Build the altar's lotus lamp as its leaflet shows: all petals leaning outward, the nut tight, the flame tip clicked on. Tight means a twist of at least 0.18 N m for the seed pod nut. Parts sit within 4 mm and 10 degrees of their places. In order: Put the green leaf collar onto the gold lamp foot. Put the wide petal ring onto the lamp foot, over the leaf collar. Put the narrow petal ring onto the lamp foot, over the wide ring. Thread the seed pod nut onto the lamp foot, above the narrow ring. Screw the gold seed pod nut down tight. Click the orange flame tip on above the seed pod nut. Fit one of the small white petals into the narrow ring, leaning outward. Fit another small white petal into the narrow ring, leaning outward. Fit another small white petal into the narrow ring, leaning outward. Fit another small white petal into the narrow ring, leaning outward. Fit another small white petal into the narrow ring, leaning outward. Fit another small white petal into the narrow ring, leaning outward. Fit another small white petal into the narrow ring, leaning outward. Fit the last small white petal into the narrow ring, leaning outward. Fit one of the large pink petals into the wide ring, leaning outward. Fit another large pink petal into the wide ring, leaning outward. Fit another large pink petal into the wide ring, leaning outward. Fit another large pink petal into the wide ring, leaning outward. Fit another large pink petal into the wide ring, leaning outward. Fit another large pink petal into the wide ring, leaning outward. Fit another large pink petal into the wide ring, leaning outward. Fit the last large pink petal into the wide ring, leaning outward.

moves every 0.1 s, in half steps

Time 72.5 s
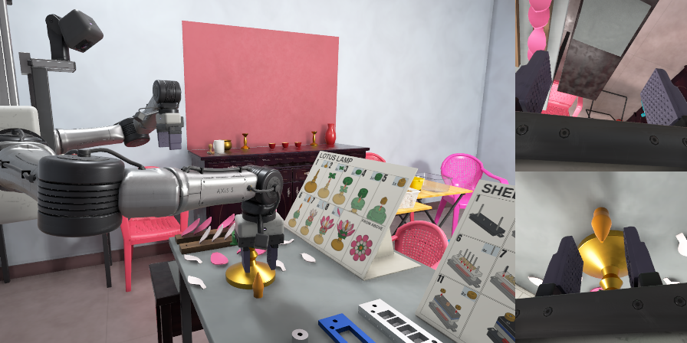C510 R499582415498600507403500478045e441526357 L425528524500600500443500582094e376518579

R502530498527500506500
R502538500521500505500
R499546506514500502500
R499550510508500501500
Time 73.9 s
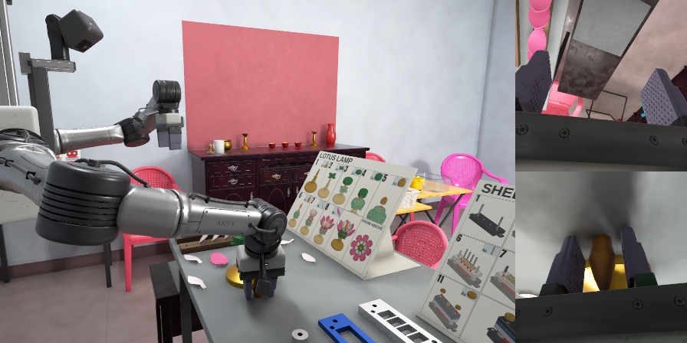C510 R499598417495597522403500478035e441529357 L425528524500600500443500582094e376518579

R500500500500500500461
hold
hold
R500498498
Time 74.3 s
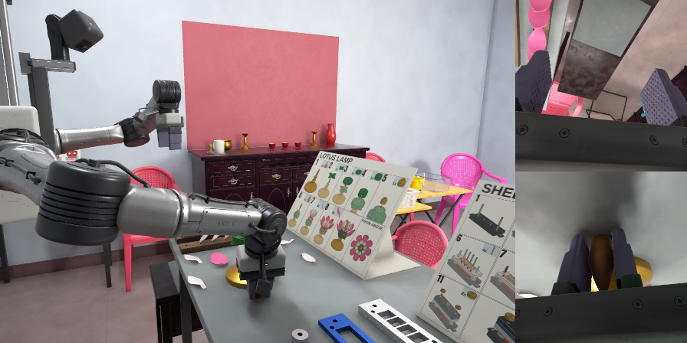C510 R499598417495597522403500478024e441529357 L425528524500600500443500582094e376518579

R501486496
R501470496
R500444498
R501420504500498500500
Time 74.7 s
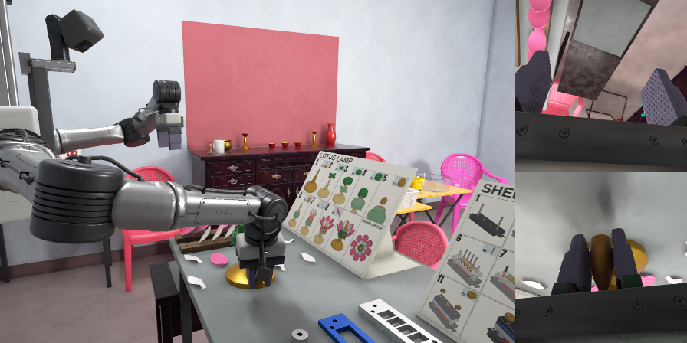C510 R499589416495597522403500478024e440528356 L425528524500600500443500582094e376518579

R501400520500494500500
R498388540500492500500e512478514 Le498500500
R496382552500494502500
R494388556500494502500
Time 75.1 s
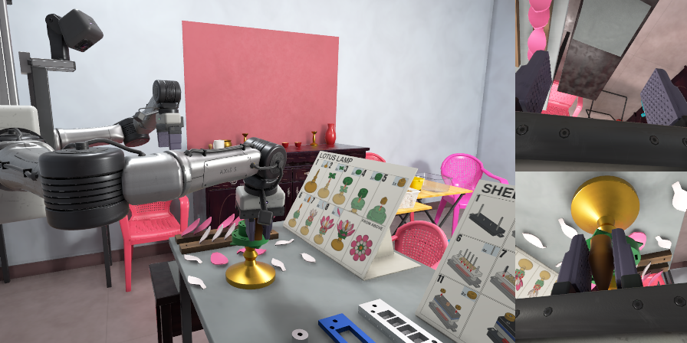C510 R499564425494597522404500473024e442524358 L425528524500600500443500582094e376518579

R484416564500494500500
R477446571500496500500
R479478558
R486500536500498500500
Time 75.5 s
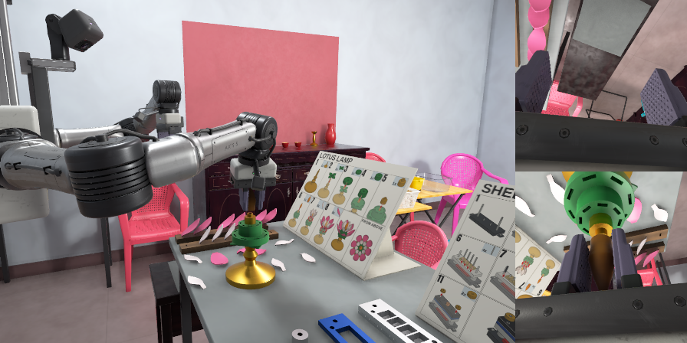C510 R494554438493598521404500471024e447521364 L425528524500600500443500582094e376518579

R494506515
hold
hold
hold
